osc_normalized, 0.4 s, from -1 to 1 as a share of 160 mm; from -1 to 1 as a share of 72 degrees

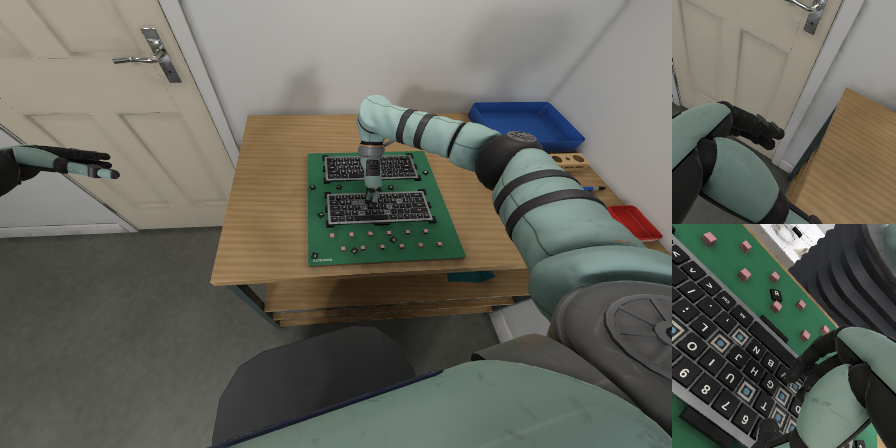R 499 -232 859, 9 -2 -100, -96 26 -9, 23, tips 13 14 91, 14 62 92, 5 36 62. L 465 241 1102, 27 -78 -57, -79 -52 33, 81, tips 13 10 103, 18 -89 104, 3 -89 105. Camera 128 -19 1360, 51 -16 -84, -26 -97 3

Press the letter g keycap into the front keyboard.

[-0.065, 0.013, -0.045, 0.006, 0.031, -0.001, 0.61, -0.006, -0.002, -0.004, 0.002, -0.010, -0.006, 0.000, 0.000, -0.007, 0.000, 0.000, 0.000, 0.000, 0.000, 0.000, -1.00, 0.000, 0.000, 0.000, 0.000, 0.000, 0.000, 0.000, 0.000, 0.000]
